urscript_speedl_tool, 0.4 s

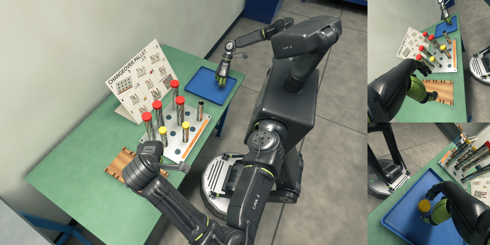R 250 945 940, 0 100 0, -37 0 -93, 44, tips 15 17 124, 24 76 126, 6 76 125, -10 40 66, -21 39 60. L -88 641 268, 0 100 1, 2 1 -100, 52, tips 15 -14 124, 24 -80 125, 6 -80 125, -10 -40 66, -22 -39 59. Base. Camera 977, 0 83 56, 100 0 0

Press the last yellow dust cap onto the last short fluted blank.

speedl(in_tool([0.000, 0.001, 0.022, 0.00, 0.00, 0.00]), a=5) # right
rq_move(174) # right
set_thumb([0.000, 0.011, 0.000]) # right
set_index([0.000, -0.020, 0.000]) # right
set_middle([0.000, -0.017, 0.000]) # right
set_ring([0.000, 0.000, 0.000]) # right
set_little([0.000, 0.000, 0.000]) # right
speedl(in_tool([0.000, 0.000, 0.000, 0.00, 0.00, 0.00]), a=5) # left
rq_move(117) # left
set_thumb([0.000, 0.000, 0.000]) # left
set_index([0.000, 0.000, 0.000]) # left
set_middle([0.000, 0.000, 0.000]) # left
set_ring([0.000, 0.000, 0.000]) # left
set_little([0.000, 0.000, 0.000]) # left
set_base([0.000, 0.000, 0.000])
